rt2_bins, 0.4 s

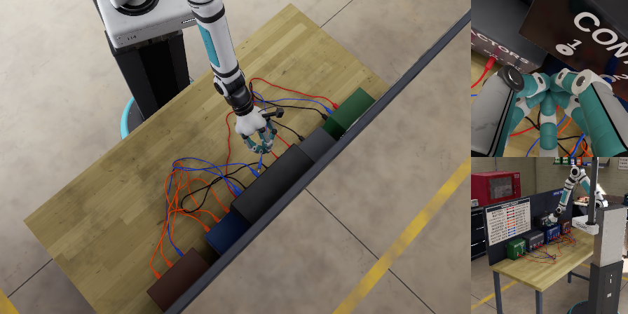R 589 220 268, 65 24 -72, 12 -97 -22, 6, tips 0 -11 145, 10 -2 145, 4 9 145, -8 9 145, -12 -4 144. Base. Camera 894 -44 1351, -27 15 -95, 37 93 4

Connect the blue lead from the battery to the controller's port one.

0 113 125 121 128 126 99 203 128 122 127 134 126 128 132 132 128 125 132 128 122 126 128 128 128 128
